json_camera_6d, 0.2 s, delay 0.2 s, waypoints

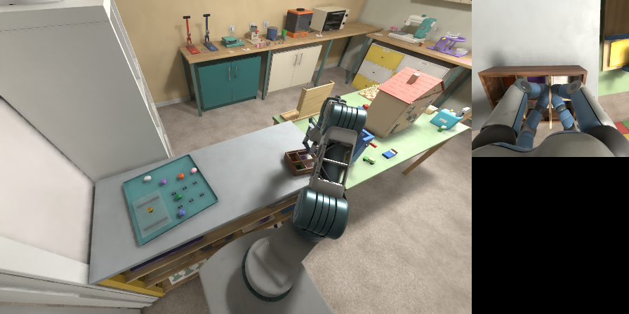R 413 -33 957, 2 67 74, 85 39 -37, 7, tips 0 -14 156, 12 0 157, 0 12 157, -14 0 157. Base. Head -25 49. Camera 1564, 0 -66 -75
{"arm": {"position": [0.413, -0.033, 0.957], "rotation": [0.534, -0.636, 0.558, 0.846, 0.388, -0.367], "gripper": 0.007, "thumb": [0.000, -0.014, 0.156], "index": [0.012, 0.000, 0.157], "middle": [0.000, 0.012, 0.157], "ring": [-0.014, 0.000, 0.157]}, "base": [0.000, 0.000, 0.000], "head": [-0.439, 0.849]}

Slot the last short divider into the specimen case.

{"arm": {"position": [0.413, -0.028, 0.963], "rotation": [0.533, -0.638, 0.555, 0.846, 0.393, -0.361], "gripper": 0.000, "thumb": [0.000, -0.005, 0.151], "index": [-0.007, 0.000, 0.146], "middle": [0.000, -0.005, 0.146], "ring": [0.005, 0.000, 0.146]}, "base": [0.000, 0.000, 0.000], "head": [-0.432, 0.849]}
